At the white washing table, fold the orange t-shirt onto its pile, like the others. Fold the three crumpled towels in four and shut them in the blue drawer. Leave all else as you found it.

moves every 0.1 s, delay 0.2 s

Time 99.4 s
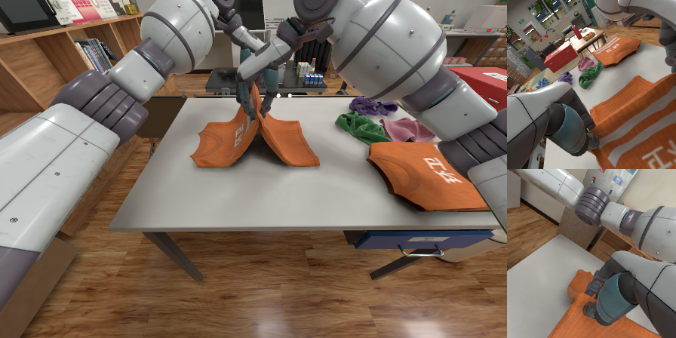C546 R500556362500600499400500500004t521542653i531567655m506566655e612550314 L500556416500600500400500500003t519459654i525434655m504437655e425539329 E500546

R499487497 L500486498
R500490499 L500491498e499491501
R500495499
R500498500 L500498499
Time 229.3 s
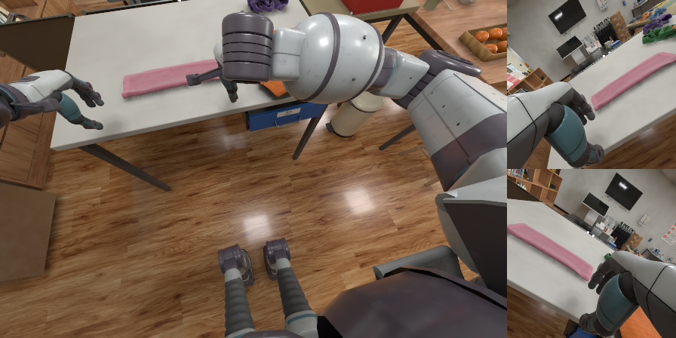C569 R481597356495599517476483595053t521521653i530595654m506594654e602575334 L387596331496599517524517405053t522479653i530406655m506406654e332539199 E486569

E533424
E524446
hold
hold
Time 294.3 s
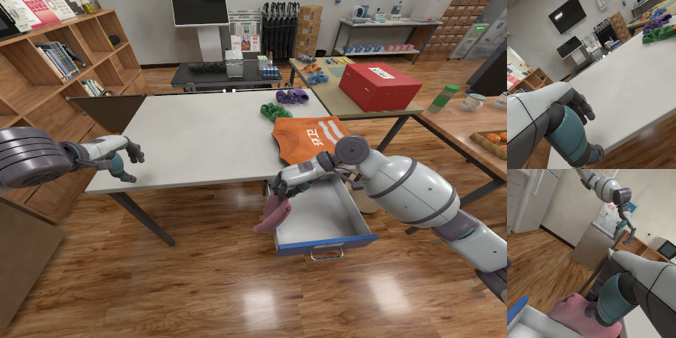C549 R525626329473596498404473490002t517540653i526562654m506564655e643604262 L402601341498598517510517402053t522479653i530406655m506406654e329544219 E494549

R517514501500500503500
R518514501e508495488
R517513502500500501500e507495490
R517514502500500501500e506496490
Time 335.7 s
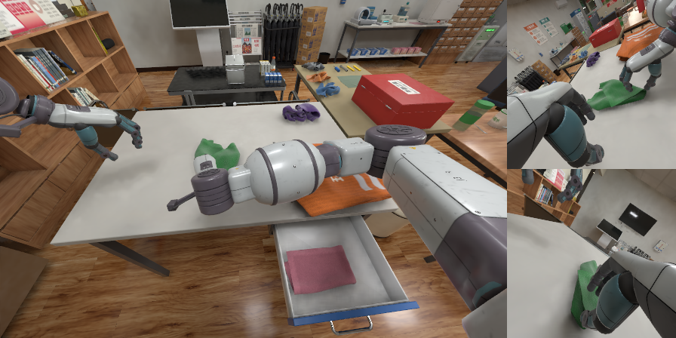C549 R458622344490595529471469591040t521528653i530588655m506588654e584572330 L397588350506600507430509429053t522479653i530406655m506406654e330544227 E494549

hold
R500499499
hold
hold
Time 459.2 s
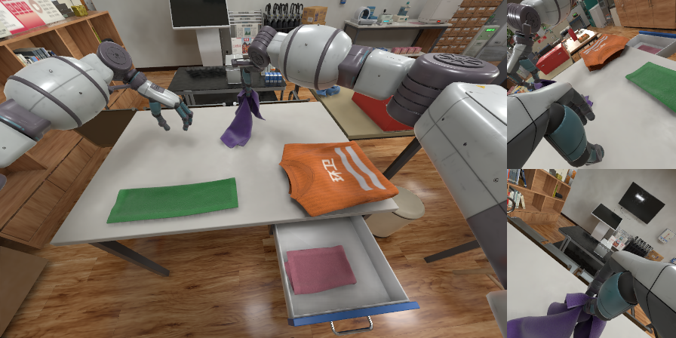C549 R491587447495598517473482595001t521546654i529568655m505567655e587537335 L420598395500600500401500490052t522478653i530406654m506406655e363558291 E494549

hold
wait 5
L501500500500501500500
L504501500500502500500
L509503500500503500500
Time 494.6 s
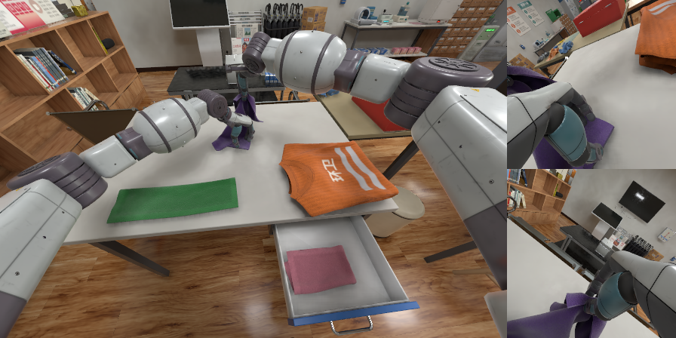C549 R487590442495599516474483595001t521546654i529568655m505567655e586539335 L485629410499600500428500430048t521476653i530408655m506408654e392577307 E494549

L500501503500503500500
L500500501500502500500
hold
hold
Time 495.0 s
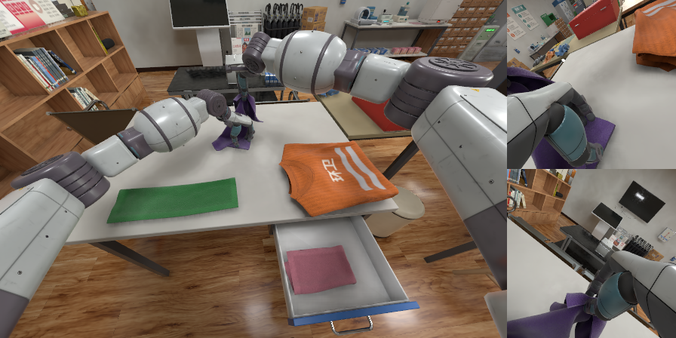C549 R487590442495599516474483595001t521546654i529568655m505567655e586539335 L485630411500600500425500434048t521476653i530408655m506408654e393577308 E494549

L500500500
hold
L500501500
L500503500
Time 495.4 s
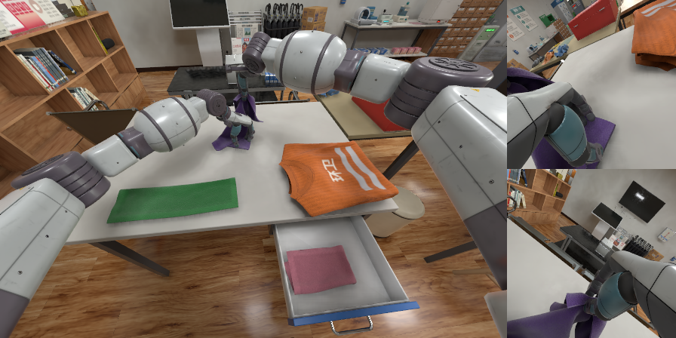C549 R487590442495599516474483595001t521546654i529568655m505567655e586539335 L485630411499600500424500435048t521476653i530408655m506408654e393577308 E494549

L500504500
L500504500
L500504500
hold
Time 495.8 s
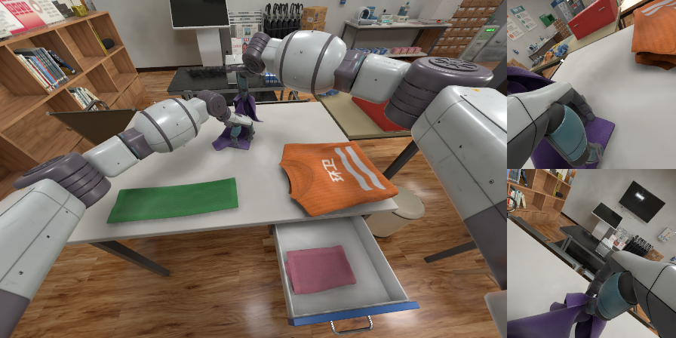C549 R487590442495599516474483595001t521546654i529568655m505567655e586539335 L485631411499600500424500435047t521476653i530408655m506408654e393577308 E494549

hold
hold
L500504500m500500501
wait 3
Li501499500
hold
hold
Lt500497500i500503500m500504500
Lt500495500i500504500m500505500
Li500504500m500505500
L499504500t500496500i500504500m500505500
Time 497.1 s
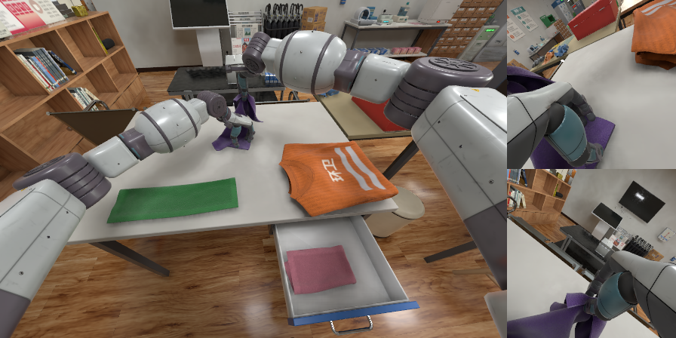C549 R487590442495599517474483595001t521546654i529568655m505567655e586539335 L485631411500600501424500435047t521476653i530409654m506409655e393578308 E494549

Lt500496500i500504500m500505500
Lt500496500i500504500m500505500
Lt500496500i500504500m500505500
Lt500495500i500504500m500505500
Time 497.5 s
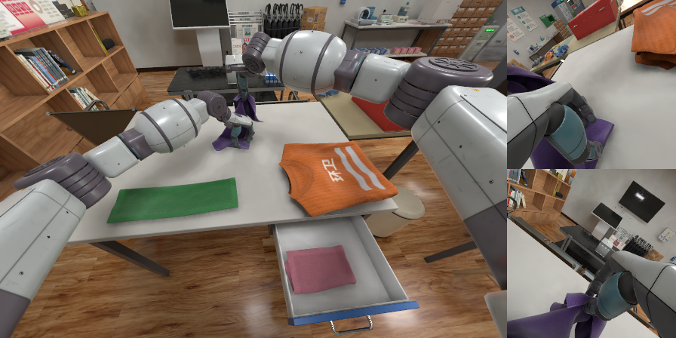C549 R487590442495599517474483595001t521546654i529568655m505567655e586539335 L485631411500600501424500435037t521472653i530414654m506415654e393578308 E494549

Lt500495500i500504500m500504500
Lt500495500i500504500m500504500
Lt500495500i500504500m500504500
Lt500495500i500504500m500504500
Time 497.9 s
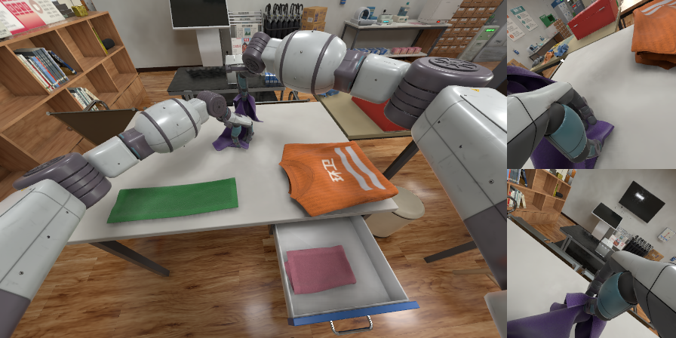C549 R487590442495599517474483595001t521546654i529568655m505567655e586539335 L485631411499600500424500435028t521468653i530419654m506420654e393578308 E494549

Lt500494500i500504500m500504500
Lt500494499i500504500m500504500
Lt500494499i500504500m500504500
Lt500494499i500505500m500504500
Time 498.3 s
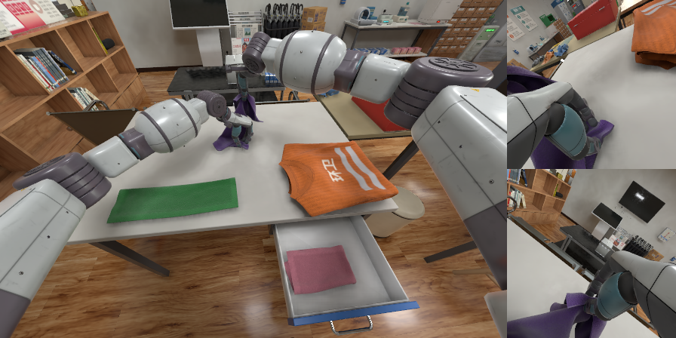C549 R487590442495599517474483595001t521546654i529568655m505567655e586539335 L485631411499600500424500435020t521464654i530424654m506424654e393578308 E494549

Li500505500m500504500
Lt501496500i500505500m500504500
L500505500t501496500i500505500m500504500
Li500505500m500504500
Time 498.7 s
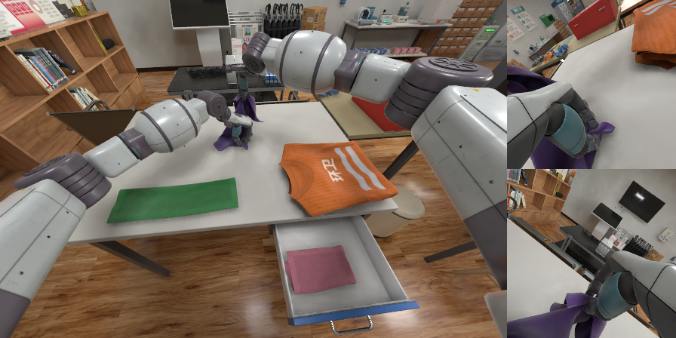C549 R487590442495599517474483595001t521546654i529568655m505567655e586539335 L485631411499600500424500435009t521458653i530429655m506429654e393578308 E494549

L500504500t500495500i500506500m500505500
Lt500495500i500506499m500505500
Lt500499500i500506499m500505500
Lt500496499i500503499m500501499
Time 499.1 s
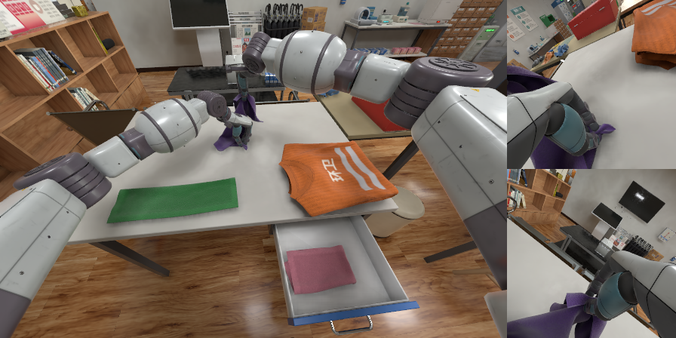C549 R487590442495599517474483595001t521546654i529568655m505567655e586539335 L485631411500600500424500435003t521457654i530434655m506433655e394578308 E494549

Lt501485496i499510497m500505498
Lt503475492i499515494m501508496
L499504499t504468488i498519492m501510495
Lt503468488m501510495
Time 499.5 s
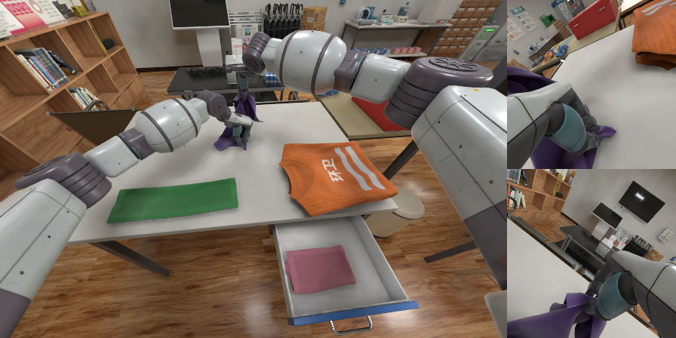C549 R487590442495599517474483595001t521546654i529568655m505567655e586539335 L485631411499600500424500435001t521458654i530438655m506434655e394578308 E494549

hold
hold
hold
hold
hold
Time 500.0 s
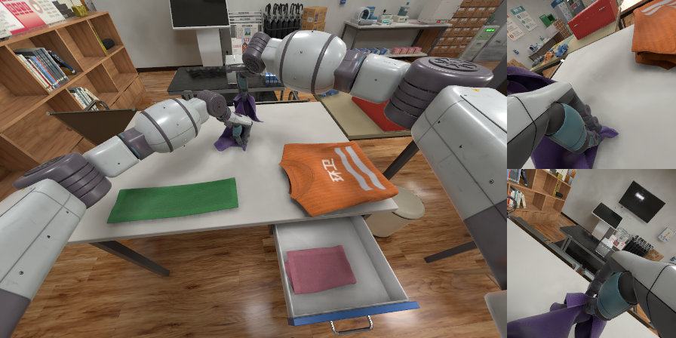C549 R487590442495599517474483595001t521546654i529568655m505567655e586539335 L485631411499600500424500435000t523456654i535439654m506436654e393578308 E494549

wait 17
R500500501498500500500 L499502498
R500500501497500499500 L499500496499499500500
R500500502496499498500 L498497494499497499500
R499500501494499498500 L498495492500496499500
R499499502493500498500 L497495489500496500500
R498499501493500498500 L498496487500496500500
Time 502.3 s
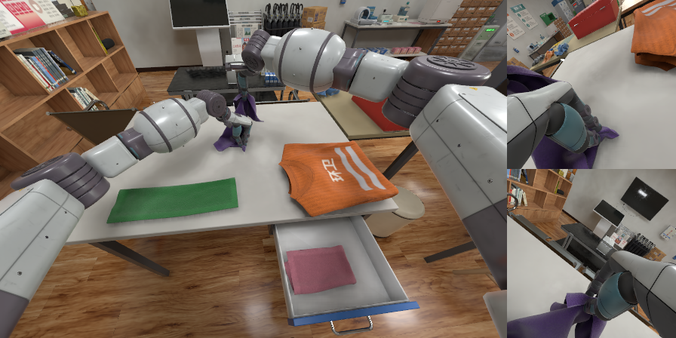C549 R487590442496599513473486595001t521546654i529568655m505567655e585538335 L485630410500600499425499433000t523456654i535439654m506437654e392578307 E494549

R500500501494500498500 L498497486500495500500
R500500501494500498500 L498498485500495500500
R500499501494500498500 L498499484500496500500
R499499501494500498500 L498500484500496500500
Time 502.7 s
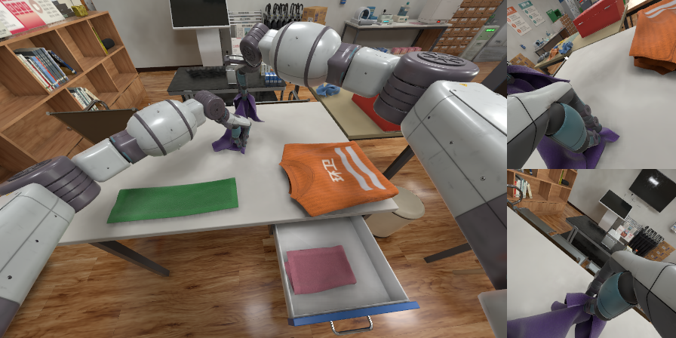C549 R487590442499600504473496596001t521546654i529568655m505567655e580537337 L484628405500600500430500429000t523455654i535439654m506438653e388578304 E494549

R499499501494500499500 L498500485499496500500
R499499501495500499500 L500500486499496500500e491499494
R501499501496500499500 L499500489
L500500492500498500500
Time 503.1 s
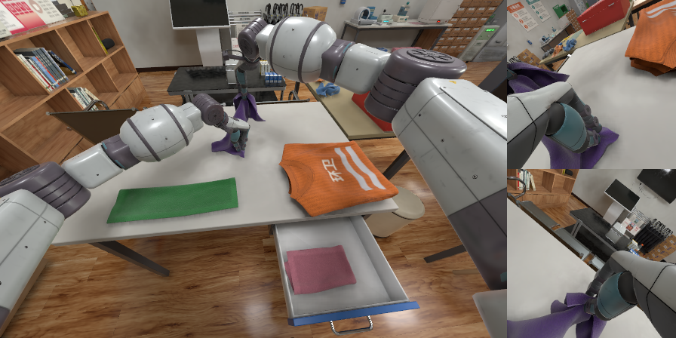C549 R487590442501600495473505596000t521547654i529568655m505567655e575536338 L483628399500600500434500425000t523455654i535439654m506438653e383579301 E494549

R500500500499500499500 L500500496
hold
hold
hold
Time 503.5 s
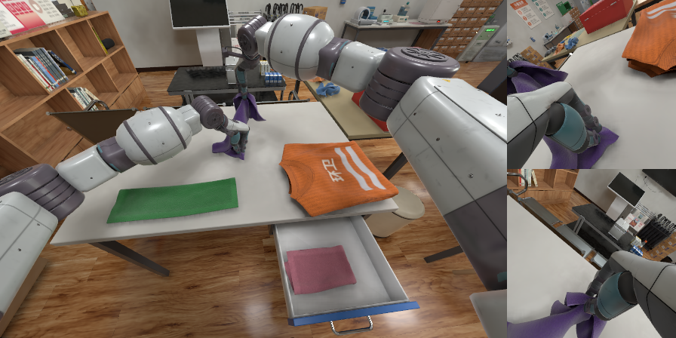C549 R487590442502600491473509596000t521547654i529568655m505567655e572536338 L483628395500600500437500423000t523455654i535439654m506438653e381579299 E494549

hold
hold
hold
R500499501 L500500499
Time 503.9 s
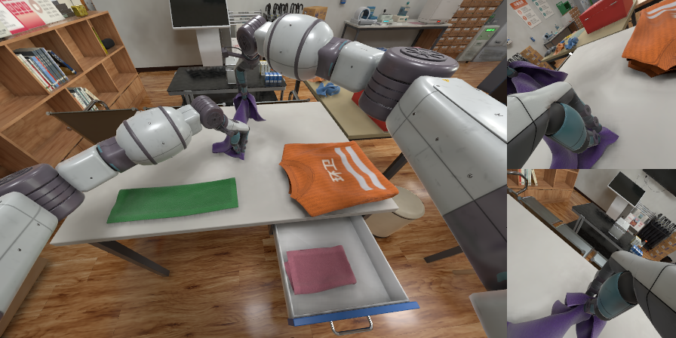C549 R487590442503600491473509596000t521547654i529568655m505567655e572536338 L483628395500600500437500423000t523455654i535439654m506438653e381578299 E494549

hold
L499500498
R500499501 L499500496
R500498501 L499500495
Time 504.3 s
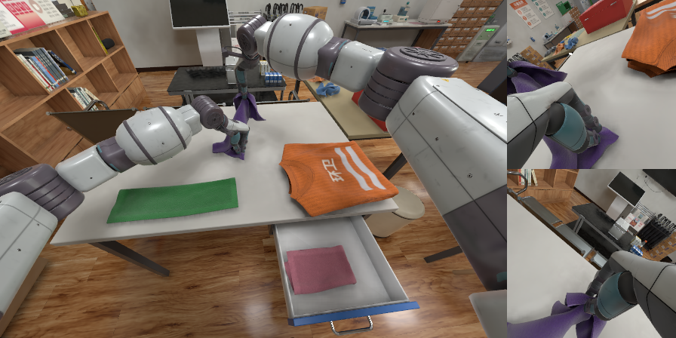C549 R487590442503600491473509596000t521547654i529568655m505567655e572536338 L483628395500600500437500423000t523455654i535439654m506438653e381578299 E494549

R500497502499500500500 L500500495
R500497502 L499500495
R500497502 L499500494500499500500
R501498502 L499500494
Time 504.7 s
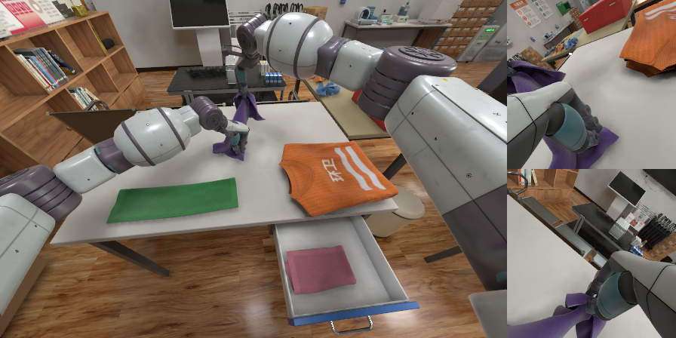C549 R487589443503600491473510596000t521547654i529568655m505567655e571535338 L483628393500600500437500423000t523456654i535439654m506438653e380579299 E494549

R501497502 L499500493
R500497502499500500500 L499500494m500507497
R499498501 L500500494
R500498502 L500500495500499500500
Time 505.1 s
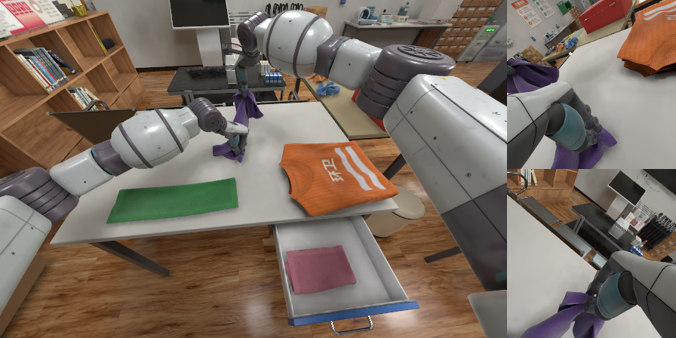C549 R487588444503600490473510596000t522548654i529567654m505566655e570535339 L482627391500600500437500422000t520452653i535440654m506441652e379579297 E494549

R501498502 L499500494t506476490m501506497
R500497502 L499499494
R500498501499500500500e497495500 L499499494
R500498502 L499499495500499500500
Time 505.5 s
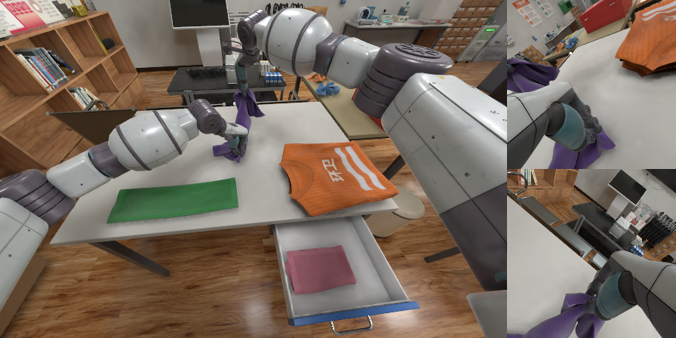C549 R487587445503599490473511596000t522548654i529567654m505566655e569535339 L482627388500600500438500421000t519448652i535441654m506440653e377579296 E494549

R501498502 L499500495
R500498502 L499500494
R501497502 L499499494
R500497502 L499499494
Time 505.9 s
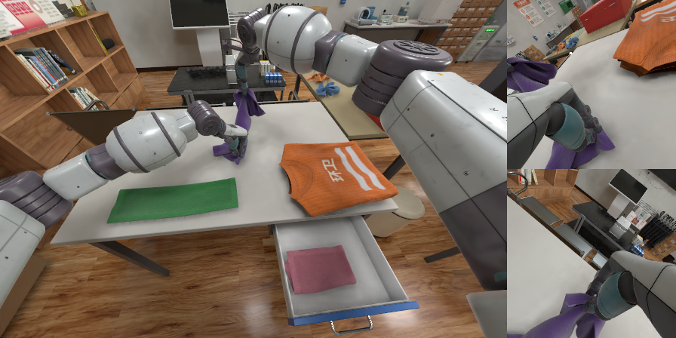C549 R487586445503599489473512596000t522548654i529567654m505566655e568533339 L482627386500600500439500421000t519448652i535441654m506440653e376580295 E494549

R500497502499500499500 L500499494499499500500
R500498502 L500499494
R500497502 L500499494
R500498501 L499500494
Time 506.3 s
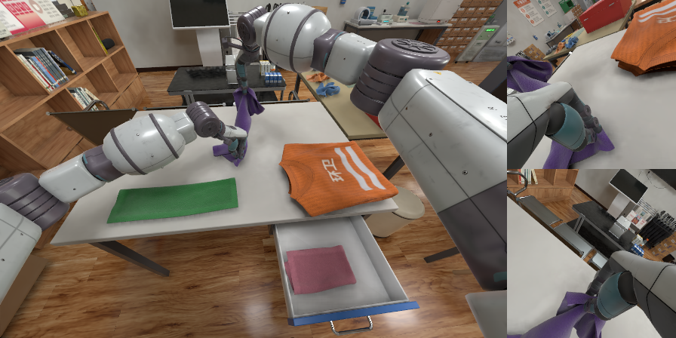C549 R487585446503599488473513595000t522548654i529567654m505566655e566533339 L481627384500600500439500420000t519448652i535441654m506440653e375580294 E494549

R500497501 L499500495
R500497502499500500500 L499499495500499500500
R500497502 L499499494
R500498502 L499500494
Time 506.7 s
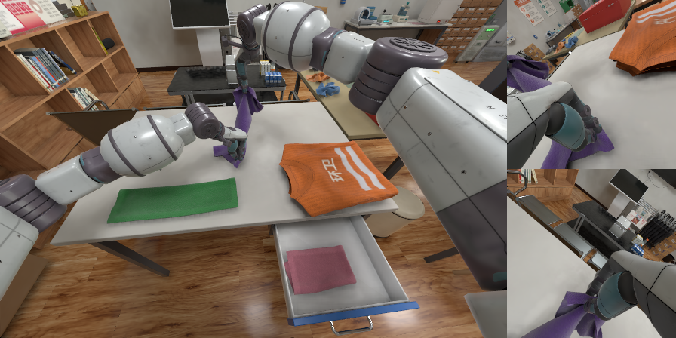C549 R488584447503599488473513595000t522548654i529567654m505566655e565532339 L481627382500600499439499420000t519448652i535441654m506440653e374580293 E494549

R501498502 L499500495
L500500496e496497498
R501498501 L500500497500499500500
L500500497
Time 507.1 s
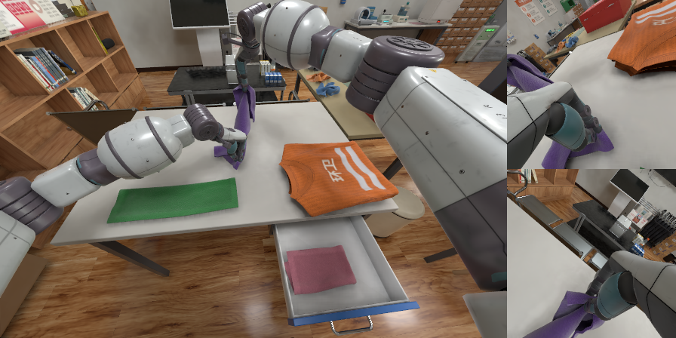C549 R488584447503599487473514595000t522548654i529567654m505566655e564532339 L481626379500600500440500420000t519448652i535441654m506440653e373580292 E494549

L500500498
hold
hold
hold
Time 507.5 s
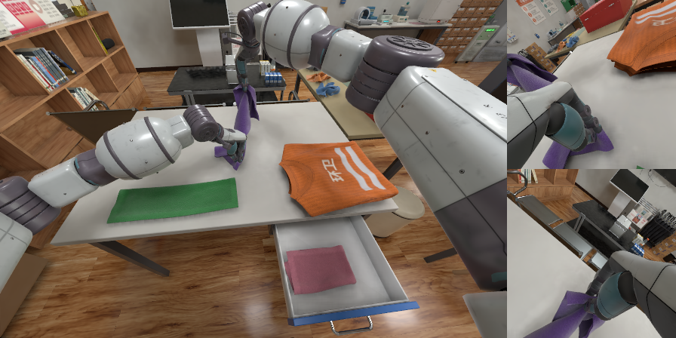C549 R488583448503599487473514595000t522548654i529567654m505566655e563532339 L481626379500600500441500419000t519448652i535441654m506440653e372579291 E494549

hold
hold
hold
hold
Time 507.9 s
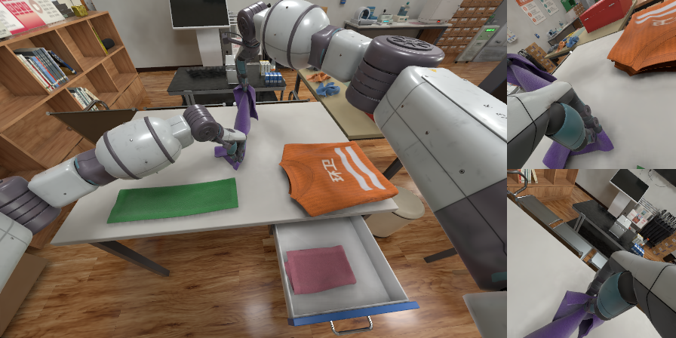C549 R488583448503599487473514595000t522548654i529567654m505566655e563532339 L481626379500600500441500419000t519448652i535441654m506440653e372579291 E494549

hold
hold
hold
hold
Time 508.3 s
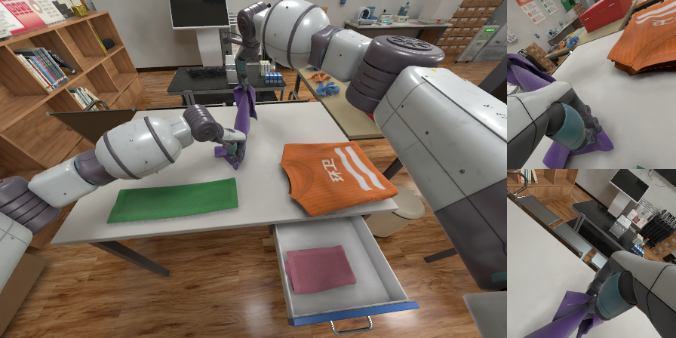C549 R488583448503599487473514595000t522548654i529567654m505566655e563532339 L481626379500600500441500419000t519448652i535441654m506440653e372579291 E494549

hold
hold
hold
hold
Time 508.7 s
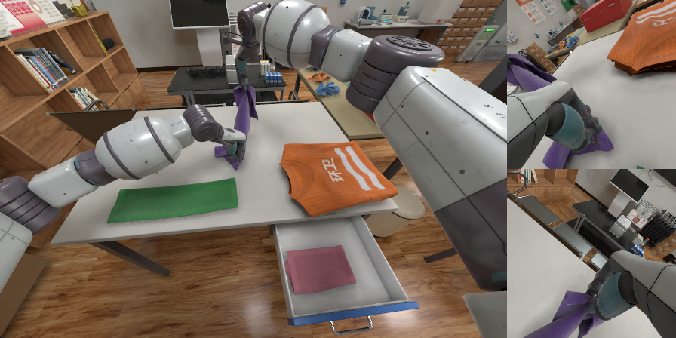C549 R488583448503599487473514595000t522548654i529567654m505566655e563532339 L481626379500600500441500419000t519448652i535441654m506440653e372579291 E494549

hold
hold
hold
hold
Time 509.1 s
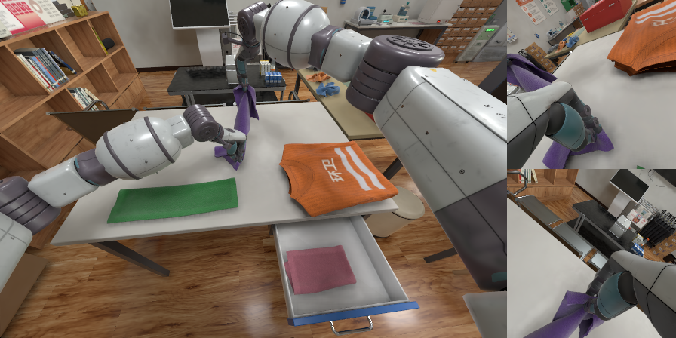C549 R488583448503599487473514595000t522548654i529567654m505566655e563532339 L481626379500600500441500419000t519448652i535441654m506440653e372579291 E494549

hold
hold
hold
hold
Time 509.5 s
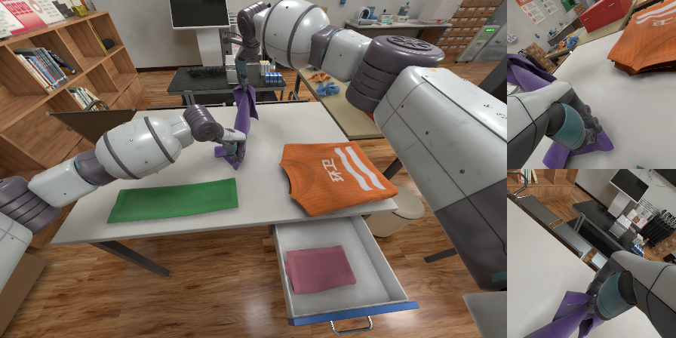C549 R488583448503599487473514595000t522548654i529567654m505566655e563532339 L481626379500600500441500419000t519448652i535441654m506440653e372579291 E494549

hold
hold
hold
hold
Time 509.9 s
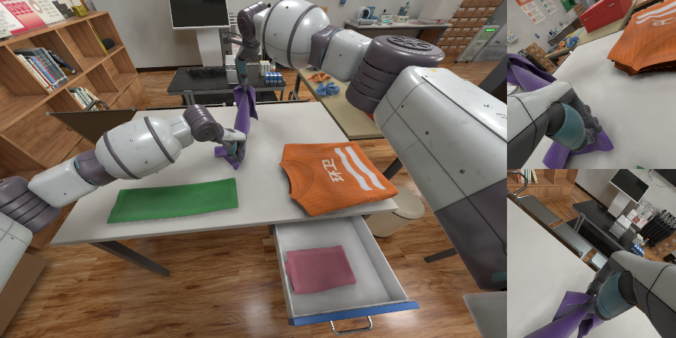C549 R488583448503599487473514595000t522548654i529567654m505566655e563532339 L481626379500600500441500419000t519448652i535441654m506440653e372579291 E494549

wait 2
R500499501
R500498501 L500500499
R500496501 L499500498
R500495501 L498500497
R500495501 L498500497
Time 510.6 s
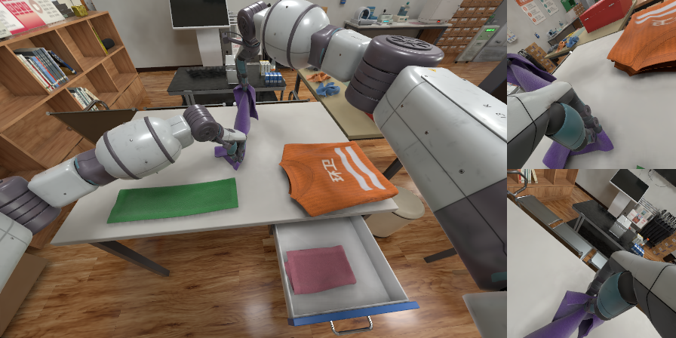C549 R488583448503599487473514595000t522548654i529567654m505566655e563532339 L481626378500600500441500419000t519448652i535441654m506440653e372579291 E494549

R499495501 L498500497500499500500
R499495502 L498501497
R500494502 L498501497
R500494502 L498500496
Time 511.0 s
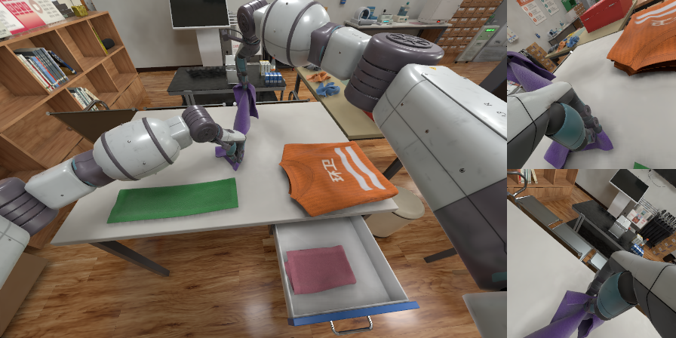C549 R488581448503599487473514595000t522548654i529567654m505566655e563531339 L480626377500600500441500419000t519448652i535441654m506440653e371579290 E494549

R500494502 L498500496500499500500
R500494502 L498500496
R500495501499501499500 L498500497
R500495501 L498500497
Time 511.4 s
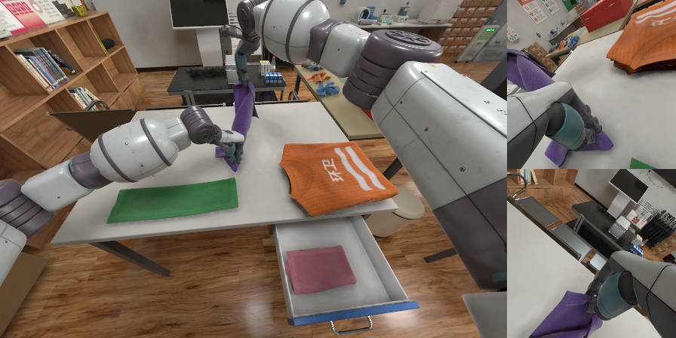C549 R488579449503599487473514595000t522548654i529567654m505565654e561530339 L479626376500600500442500418000t519448652i535441654m506440653e370580289 E494549

R500494501500500500500 L498500497
R501494502 L498500497500499500500
R501494502500500500500 L499500497
R501495502 L499501497
